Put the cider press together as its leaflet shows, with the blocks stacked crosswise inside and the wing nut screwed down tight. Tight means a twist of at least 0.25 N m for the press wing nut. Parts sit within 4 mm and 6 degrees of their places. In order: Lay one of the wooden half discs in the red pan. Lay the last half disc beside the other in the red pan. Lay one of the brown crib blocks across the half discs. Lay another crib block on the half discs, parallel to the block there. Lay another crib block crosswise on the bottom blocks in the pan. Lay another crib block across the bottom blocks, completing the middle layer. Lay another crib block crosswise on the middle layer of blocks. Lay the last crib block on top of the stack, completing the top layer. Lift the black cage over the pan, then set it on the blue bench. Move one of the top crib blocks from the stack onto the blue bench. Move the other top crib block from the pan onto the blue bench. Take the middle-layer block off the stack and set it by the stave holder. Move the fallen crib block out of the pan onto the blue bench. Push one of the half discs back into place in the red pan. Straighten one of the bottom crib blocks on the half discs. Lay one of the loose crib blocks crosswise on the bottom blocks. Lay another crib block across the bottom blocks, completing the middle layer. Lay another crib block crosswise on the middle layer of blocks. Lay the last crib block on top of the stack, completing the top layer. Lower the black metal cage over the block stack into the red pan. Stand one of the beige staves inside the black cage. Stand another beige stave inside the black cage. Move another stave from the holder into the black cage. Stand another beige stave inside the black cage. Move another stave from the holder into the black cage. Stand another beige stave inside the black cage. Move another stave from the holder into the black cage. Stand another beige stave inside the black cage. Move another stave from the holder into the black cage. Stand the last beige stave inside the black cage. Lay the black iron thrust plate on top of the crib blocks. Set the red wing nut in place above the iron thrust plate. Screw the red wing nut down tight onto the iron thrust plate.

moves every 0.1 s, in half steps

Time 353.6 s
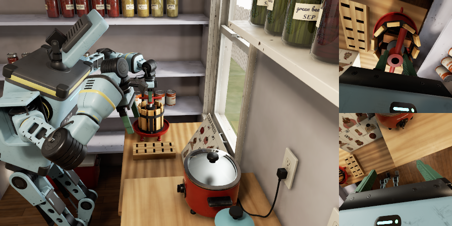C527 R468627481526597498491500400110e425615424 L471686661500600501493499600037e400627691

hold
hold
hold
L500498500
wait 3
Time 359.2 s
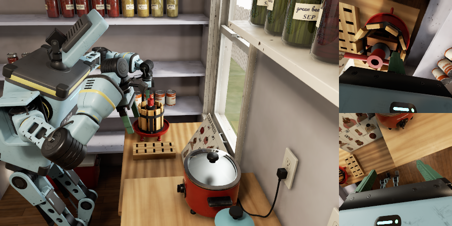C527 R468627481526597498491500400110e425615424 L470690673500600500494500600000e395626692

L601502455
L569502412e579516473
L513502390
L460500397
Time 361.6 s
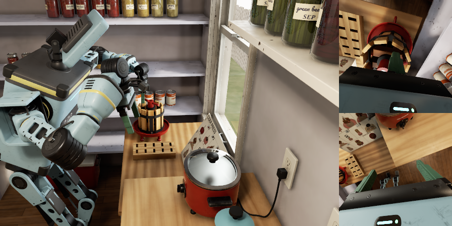C527 R469627481526597498491500400110e425615424 L460693666500600500494500600000e388624693

hold
hold
L501500503
L504500506
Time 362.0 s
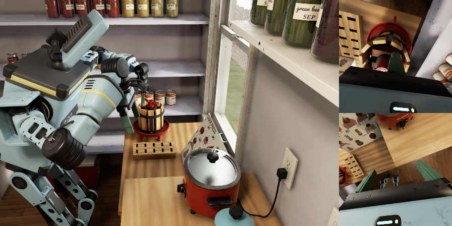C527 R468627481526597498491500400110e425615424 L460693666500600500494500600000e388624693

L506500508
L505500510
L507500511
L507500511
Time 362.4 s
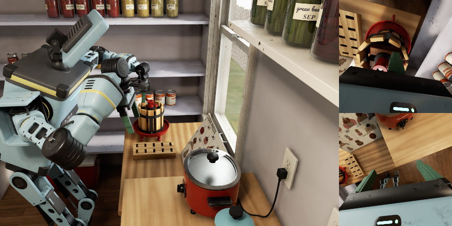C527 R468627481526597498491500400110e425615424 L461693668500600500494500600000e388624693

L507500511
L506500508
L507500509
L507500509
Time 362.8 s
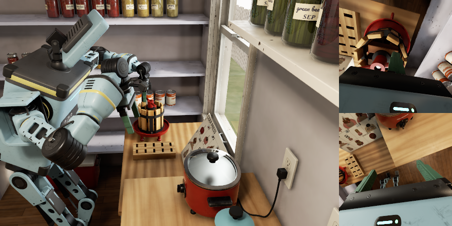C527 R468627481526597498491500400110e425615424 L462693670500600500494500600000e389624693

L507500509
L509500510
L511500512
L498500499500500500500
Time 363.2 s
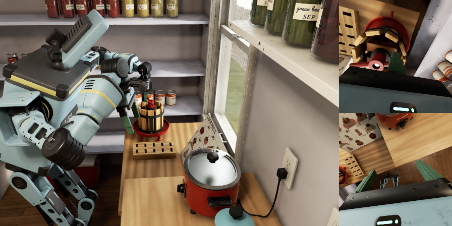C527 R468627481526597498491500400110e425615424 L464693671500600500494500600000e390625693

L496500499
hold
hold
hold
hold
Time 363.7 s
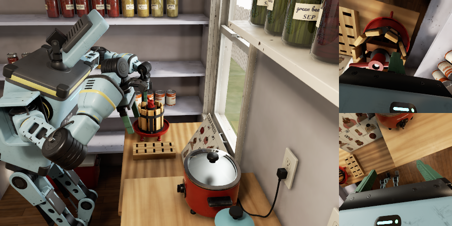C527 R468627481526597498491500400110e425615424 L463693671500600500494500600000e390624693

L502498505501498498500
L507496509501496498500
L506496508
hold
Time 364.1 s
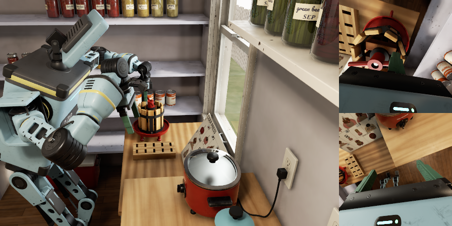C527 R468627481526597498491500400110e425615424 L464693672500600500492500600000e390625693

hold
L505498504
L504498501
L496496494
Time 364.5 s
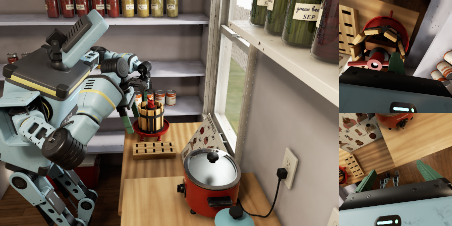C527 R468627481526597498491500400110e425615424 L463693672500600500492500600000e390624693

L488490487
L488468487
L491446490
L477438481
